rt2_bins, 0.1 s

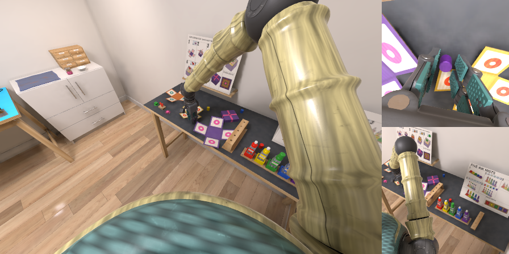R 756 136 33, 10 -10 -99, 75 66 1, 29. Camera 129 17 623, 67 14 -73, 21 -98 0

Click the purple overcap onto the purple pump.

0 128 128 128 128 128 128 255
